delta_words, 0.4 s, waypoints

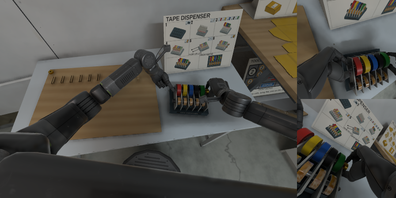R 295 558 368, 3 96 29, 5 -29 96, 11, tips 15 28 124, 15 63 126, 6 45 63, -10 43 56, -22 42 51. L 119 559 385, 62 53 -58, -5 -71 -70, 8, tips 15 -30 124, 16 -61 126, 6 -45 62, -10 -43 56, -22 -42 51. Base. Head 7 58. Camera 621, -1 87 50, 100 1 0

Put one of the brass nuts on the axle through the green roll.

R left 2 close 11t501513497i502486495m500500500r500500500l500500500 L near 1 tipaway 0 close 8t501487496i502515495m500500500r500500500l500500500 E499500
